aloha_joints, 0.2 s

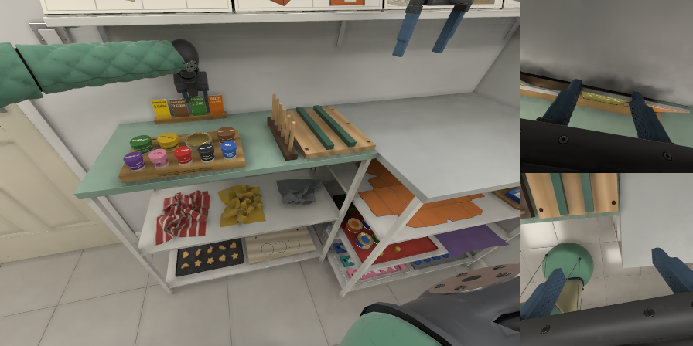R joints 16 119 5 115 124 -96 25, 505 -542 309, 0 0 -100, 0 -100 0, 110. L joints 103 19 -100 83 72 -67 62, 970 -61 88, 56 -8 -82, -14 -99 0, 62. Torso joints 482. Base. Camera 139 -33 398, 70 -25 -67, -34 -94 0
[1.797, 0.330, -1.744, 1.446, 1.264, -1.172, 1.078, 0.56, 0.280, 2.071, 0.086, 2.014, 2.173, -1.683, 0.429, 1.00, 0.482, 0.000, 0.000, 0.000]

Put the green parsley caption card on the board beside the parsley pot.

[1.794, 0.330, -1.744, 1.444, 1.262, -1.170, 1.077, 0.56, 0.280, 2.071, 0.086, 2.014, 2.173, -1.683, 0.429, 1.00, 0.482, 0.000, 0.000, 0.000]
